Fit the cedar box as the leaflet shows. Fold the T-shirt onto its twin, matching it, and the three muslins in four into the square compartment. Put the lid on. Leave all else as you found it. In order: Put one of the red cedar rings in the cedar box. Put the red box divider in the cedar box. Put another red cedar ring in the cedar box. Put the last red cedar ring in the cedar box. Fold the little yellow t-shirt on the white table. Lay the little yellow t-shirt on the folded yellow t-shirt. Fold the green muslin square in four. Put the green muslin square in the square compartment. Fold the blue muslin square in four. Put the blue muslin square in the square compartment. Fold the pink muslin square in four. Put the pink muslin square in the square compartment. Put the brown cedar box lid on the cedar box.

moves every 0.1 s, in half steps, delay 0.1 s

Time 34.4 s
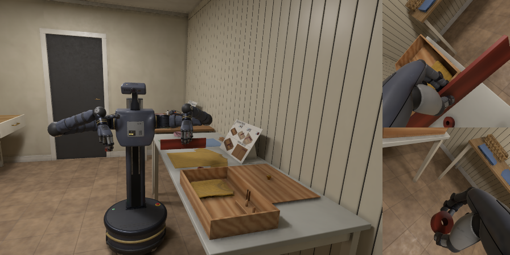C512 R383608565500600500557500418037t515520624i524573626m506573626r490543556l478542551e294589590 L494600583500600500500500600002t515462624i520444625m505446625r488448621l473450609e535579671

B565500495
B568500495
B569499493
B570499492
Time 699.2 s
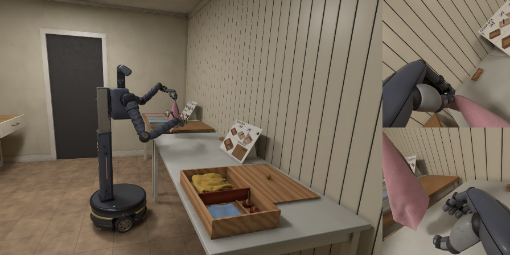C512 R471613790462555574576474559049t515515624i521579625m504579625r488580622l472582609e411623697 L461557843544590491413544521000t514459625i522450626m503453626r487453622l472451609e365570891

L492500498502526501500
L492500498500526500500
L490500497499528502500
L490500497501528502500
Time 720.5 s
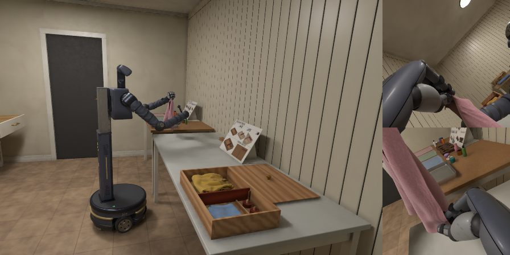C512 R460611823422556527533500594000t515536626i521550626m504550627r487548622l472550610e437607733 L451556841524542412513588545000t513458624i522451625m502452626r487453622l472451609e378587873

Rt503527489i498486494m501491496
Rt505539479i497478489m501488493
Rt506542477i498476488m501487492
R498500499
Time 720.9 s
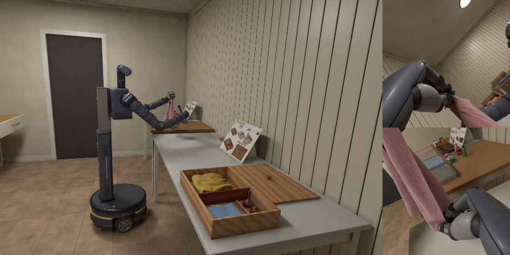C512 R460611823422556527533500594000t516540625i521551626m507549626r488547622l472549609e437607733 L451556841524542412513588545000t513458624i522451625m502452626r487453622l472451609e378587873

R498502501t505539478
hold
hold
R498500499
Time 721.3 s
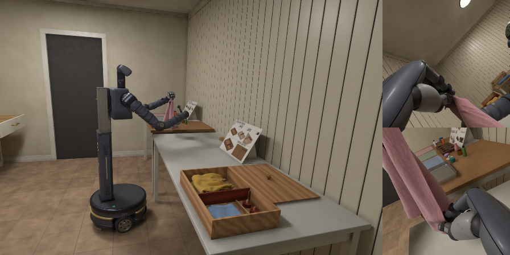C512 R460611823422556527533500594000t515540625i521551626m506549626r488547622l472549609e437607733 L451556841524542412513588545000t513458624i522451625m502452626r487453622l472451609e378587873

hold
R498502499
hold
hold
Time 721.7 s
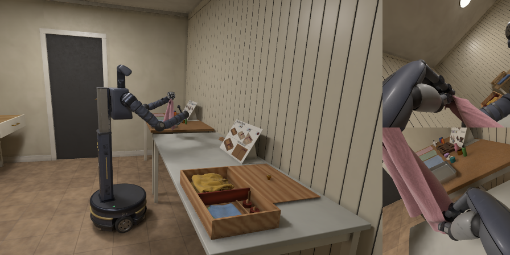C512 R460611823422556527533500594000t515540625i521551626m506549626r488547622l472549609e437607733 L451556841524542412513588545000t513458624i522451625m502452626r487453622l472451609e378587873

hold
hold
hold
hold
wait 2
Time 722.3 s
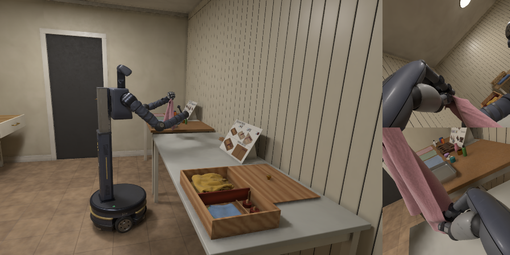C512 R460611823422556527533500594000t515540625i521551626m506549626r488547622l472549609e437607733 L451556841524542412513588545000t513458624i522451625m502452626r487453622l472451609e378587873

hold
hold
hold
hold
hold
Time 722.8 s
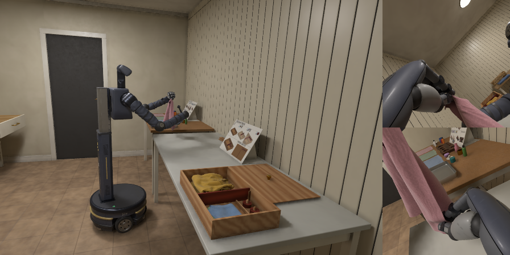C512 R460611823422556527533500594000t515540625i521551626m506549626r488547622l472549609e437607733 L451556841524542412513588545000t513458624i522451625m502452626r487453622l472451609e378587873

hold
hold
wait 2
R500496492501500498500 L496498499
R502492484499500496500 L493498496501498502500
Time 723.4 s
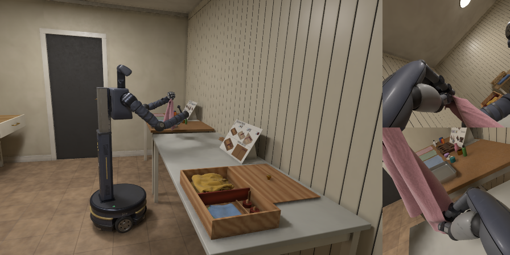C512 R460611823422556527533500594000t515540625i521551626m506549626r488547622l472549609e437607732 L451556841524542412513588545000t513458624i522451625m502452626r487453622l472451609e378587873

R502490480497502495500 L491498493503496503500
R500488477498502493500 L491498493504494501500
R501486473498502493500 L489500495504494501500
R502484471498502493500 L489500495503494503500
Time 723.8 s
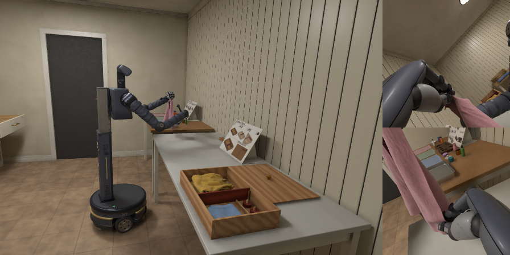C512 R460610819424559527534500594000t515540625i521551626m506549626r488547622l472549609e437607729 L449556840526544414511587548000t513458624i522450625m502452626r487453622l472451609e376589874

R502482471498502491500 L490500493503494503500
R502480469496502491500 L488500490503494503500
R501478467496502491500 L486500490503494503500
R501476467496502491500 L484500491505492504500
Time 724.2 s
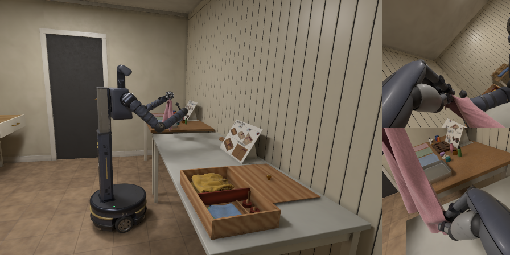C512 R461606812429565527536500593000t515540625i521551626m506549626r488547622l472549609e438607723 L447556838529547416507586550000t513457624i522450625m502452626r487453622l472451609e372592875

R501476467496502491500 L486502492506492502500
R501476467497504489500 L486502490506492502500
R500474465497504489500 L484502489505492504500
R500472465497502489500 L482504489505492504500
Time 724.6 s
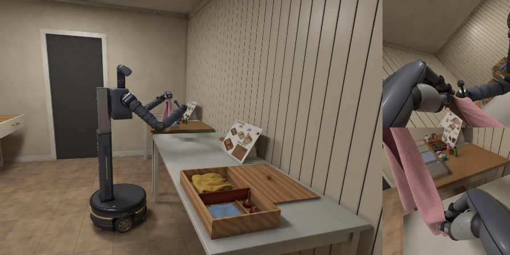C512 R461600804436572527538499592000t515540625i521551626m506549626r488547622l472549609e439605714 L444556836533551421501584555000t513457624i522450626m502452626r487453622l472451609e366595878

R499472466495502488500 L484504489505490504500
R499472466495504488500 L484506491505490504500
R497472466497504489500 L482506489505492504500
R497472468497502489500 L482508489507490504500e472502517
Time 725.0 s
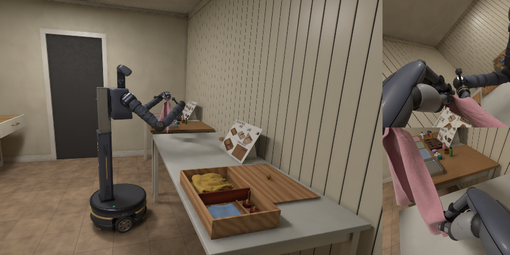C512 R461594796444578527541498591000t515540625i521551626m506549626r488547622l472549609e440602708 L440558834537556426495581558000t513457624i522450626m502452626r487453622l472451609e361597880

R497472468495502488500 L485508487507490504500
R494470469495504488500 L484510489505492504500
R494472471495504488500 L482510489505492504500
R495474474496504486500 L482512489507490504500
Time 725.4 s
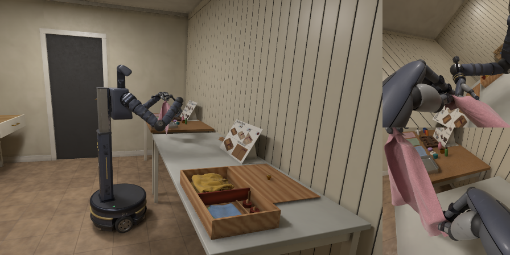C512 R461588789452584525543498590000t515540625i521551626m506548626r488547622l472549609e441599703 L437560831540560431488578561000t513457624i522450626m502452626r487453622l472451609e355598883

R495474474497502487500 L484512489505490504500
R494474476497502489500 L484514489505492504500
R494476477496504491500 L484514489505492504500
R494476477496504491500m500488494 L484514489505492504500
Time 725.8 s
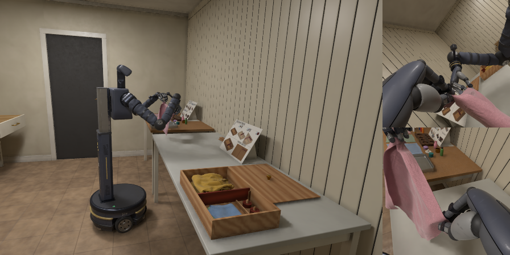C512 R460583784460588524545496589000t515540625i521551626m506548625r488547622l472549609e442596699 L434563829543564436482575563000t514457624i522450626m502452626r487453622l472451609e351599884

R491478479495502488500i497476488 L486516490505492504500
R490480483495502488500 L486516490505492504500
R492480485496502491500 L486516492506492502500
R494482486498502491500 L488516492506494502500
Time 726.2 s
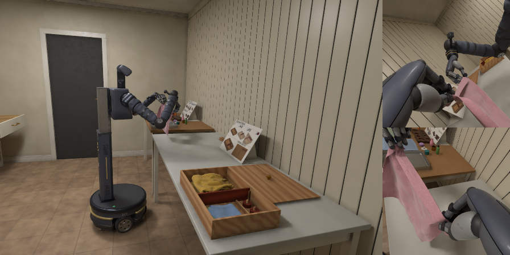C512 R458578779469593522547495588000t515542624i522550626m502548626r488547622l472549609e443592695 L430567827545568442475572565000t514457624i522450626m502452626r487453622l472451609e344599886

R494484486498502493500 L490514493503494503500t506465480
R493486488498502493500 L490514493503494503500
R493488490498502493500 L490514493503494503500
R492488492498502493500 L491512495503494503500
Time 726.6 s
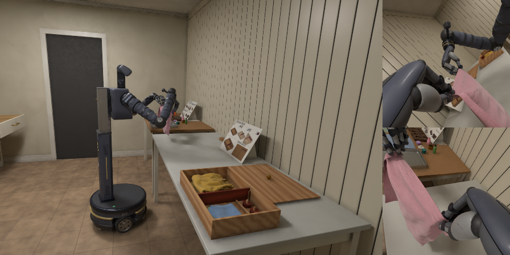C512 R457575777474594521548494588000t514542624i522550626m502548626r488547622l472549609e443591694 L428570826546570446472569566000t513456624i522450626m502451627r487453622l472451609e341600887

R493488494498502493500 L493512496504496501500
R495492495 L493510496504496501500
R497496495499500498500 L496506499
hold
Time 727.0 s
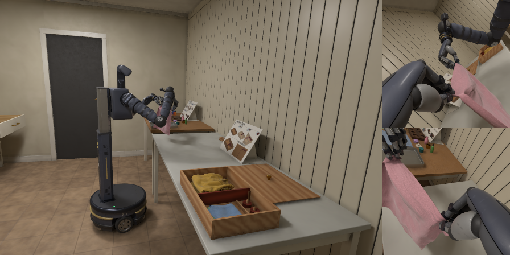C512 R456573775479596520549493587000t515542624i522550626m502548626r488547622l472549609e444589693 L426573824547572450468567567000t513456624i522450626m502450627r487453622l472451609e338600888

L499500502
hold
hold
hold
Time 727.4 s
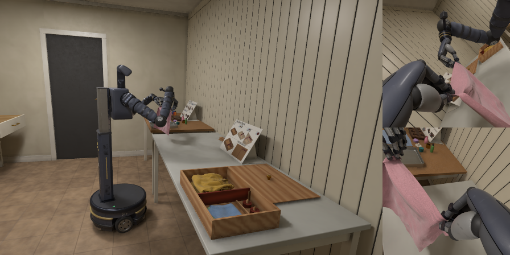C512 R456573775480596519548493587000t515542624i522550626m502548626r488547622l472549609e444588693 L426573824547572450468567567000t513456624i522450626m502450627r487453622l472451609e338600888

hold
hold
hold
hold
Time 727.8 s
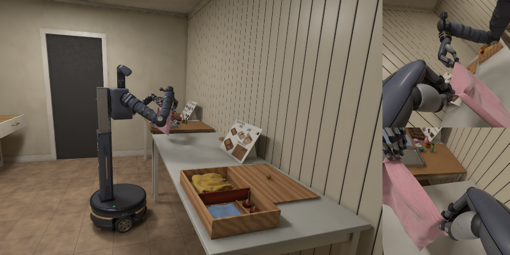C512 R456573775480596519548493587000t515542624i522550626m502548626r488547622l472549609e444588693 L426573824547572450468567567000t513456624i522450626m502450627r487453622l472451609e338600888

hold
hold
hold
hold
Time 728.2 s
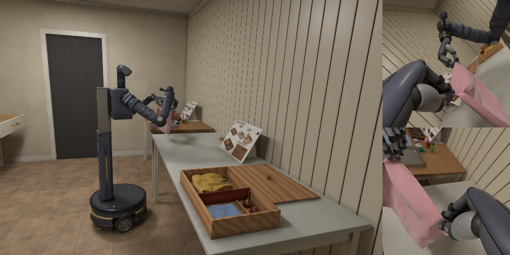C512 R456573775480596519548493587000t515542624i522550626m502548626r488547622l472549609e444588693 L426573824547572450468567567000t513456624i522450626m502450627r487453622l472451609e338600888

hold
hold
hold
hold
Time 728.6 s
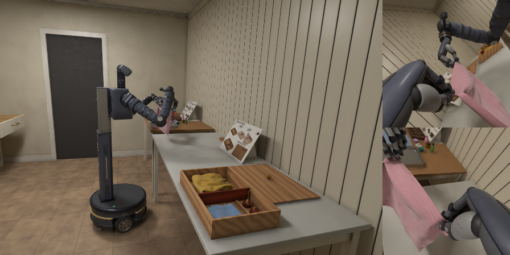C512 R456573775480596519548493587000t515542624i522550626m502548626r488547622l472549609e444588693 L426573824547572450468567567000t513456624i522450626m502450627r487453622l472451609e338600888

hold
hold
hold
hold
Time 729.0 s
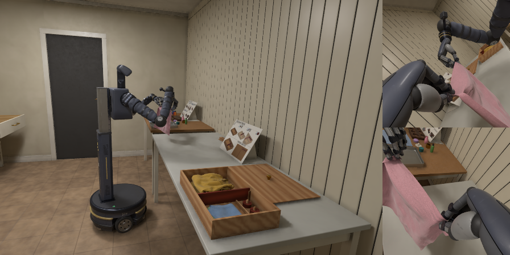C512 R456573775480596519548493587000t515542624i522550626m502548626r488547622l472549609e444588693 L426573824547572450468567567000t513456624i522450626m502450627r487453622l472451609e338600888

hold
hold
hold
hold
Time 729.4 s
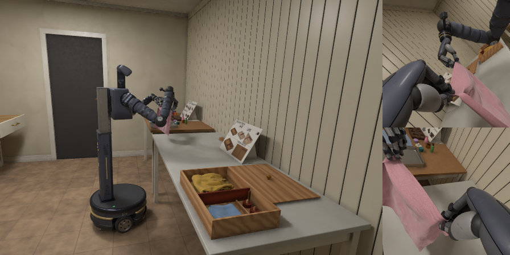C512 R456573775480596519548493587000t515542624i522550626m502548626r488547622l472549609e444588693 L426573824547572450468567567000t513456624i522450626m502450627r487453622l472451609e338600888

hold
hold
hold
hold
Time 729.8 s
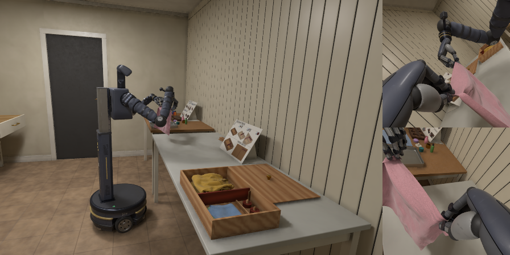C512 R456573775480596519548493587000t515542624i522550626m502548626r488547622l472549609e444588693 L426573824547572450468567567000t513456624i522450626m502450627r487453622l472451609e338600888

hold
hold
hold
hold
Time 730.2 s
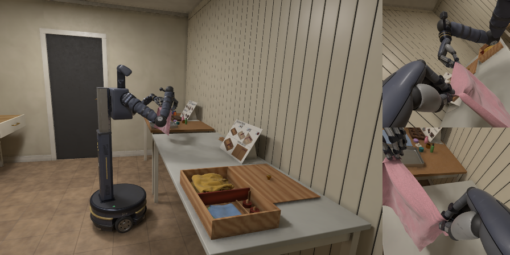C512 R456573775480596519548493587000t515542624i522550626m502548626r488547622l472549609e444588693 L426573824547572450468567567000t513456624i522450626m502450627r487453622l472451609e338600888

hold
hold
hold
hold
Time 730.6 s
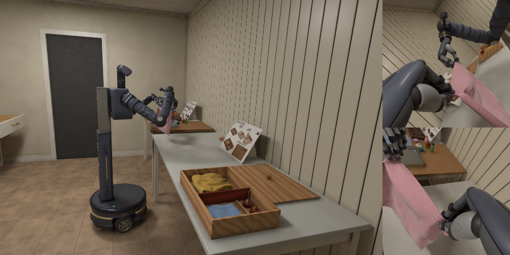C512 R456573775480596519548493587000t515542624i522550626m502548626r488547622l472549609e444588693 L426573824547572450468567567000t513456624i522450626m502450627r487453622l472451609e338600888

hold
hold
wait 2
R500502500 L499500502498504499500
R501504498 L498504501497510497500
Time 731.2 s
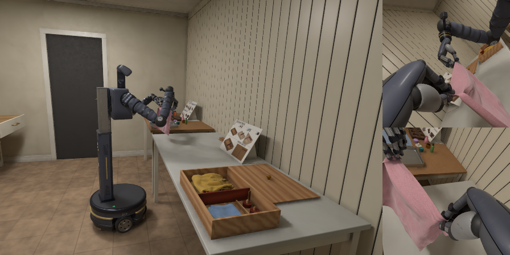C512 R456573775480596519548493587000t515542624i522550626m502548626r488547622l472549609e444588693 L426573824547572450468567567000t513456624i522450626m502450627r487453622l472451609e338600888

R499508498499500502500 L497508503497514497500
R497510497 L497510503495518495500
R497510497 L497510503495520495500
R497510497 L498510501495520495500
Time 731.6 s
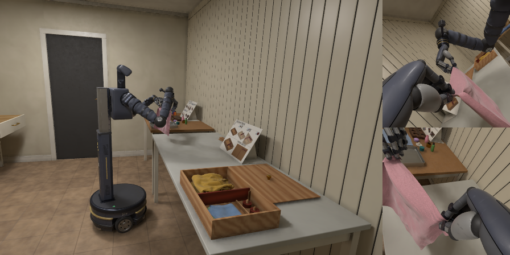C512 R455575775479596519549493587000t515542624i522550626m502548626r488547622l472549609e443589692 L426575824543569442478571567000t513456624i522450626m502450627r487453622l472451609e339603885

R497510497 L496510501493520494500
R497510495499500502500 L496510501493520496500
R497510495 L495510503495520496500
R497510497 L495510503495520495500
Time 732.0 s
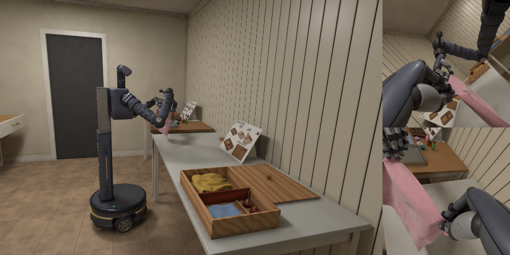C512 R454577774478596519549494587000t515542624i522550626m502548626r488547622l472549609e442590691 L425577824536564433491574566000t513456623i522450626m502450627r487453622l472451609e342606882

R497510497 L496508501495520495500
R497510497499500502500 L498510501495522496500e519500491
R497508497 L498510501495522496500e519500491
R497508497 L496510501495520495500e519502491
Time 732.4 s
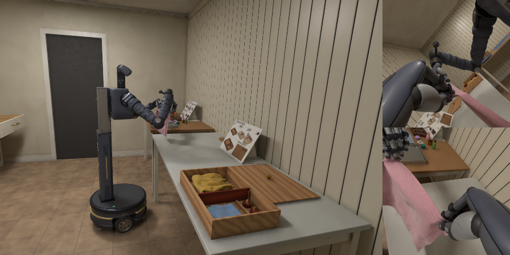C512 R453579774477596519549494587000t515542624i522550626m502548626r488547622l472549609e440592689 L424579824527560425504577563000t513456623i522450626m502450627r487453622l472451609e347607879

R497508497 L496508501495516495500
R499506498 L498504501497510497500
hold
L499500502500502500500
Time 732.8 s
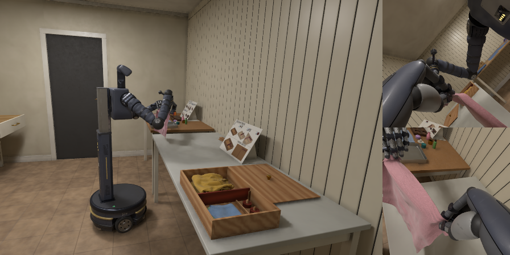C512 R453580773477596519549495587000t515542624i522550626m502548626r488547622l472549609e439593688 L423581824522557420513579560000t513456623i522450626m502450627r487453622l472451609e350608877

hold
hold
hold
hold
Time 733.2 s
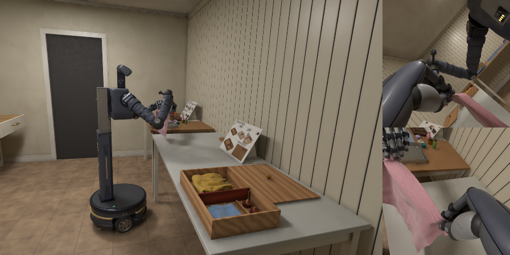C512 R453580773477596519549495587000t515542624i522550626m502548626r488547622l472549609e439593688 L423581824521556420514579560000t513456623i522450626m502450627r487453622l472451609e350608877

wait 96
R500508500 L499508502502498501500
R502518501499500502500 L499518502
R504528501499498502500 L499526502503496503500
R504536501499498502500 L501534502503496503500
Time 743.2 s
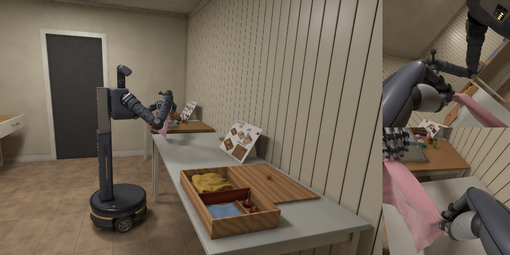C512 R453583773477595519549495587000t515542624i522550626m502548626r488547622l472549609e438594687 L423583824522557421513579560000t513456623i522450626m502450627r487453622l472451609e349609876

R506540502 L503538503504494501500
R508542502499500502500 L505540505504494501500
R511542505e483522501 L508540508505492504500
R516540509498500499500 L514540510505490504500
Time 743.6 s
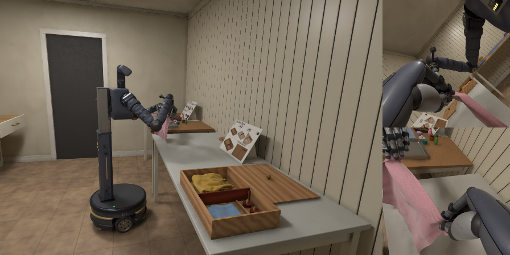C512 R454592774475595518548496587000t515542624i522551626m502548626r488547622l472549609e434598686 L424592825525559423509577563000t513456623i522450626m502450627r487453622l472451609e346611875

R521538512497502497500 L521536514505490504500
R527536514497504495500 L524534517505488504500
R531534517497504495500 L526532518506486502500
R531532517495504495500 L528532518506486502500
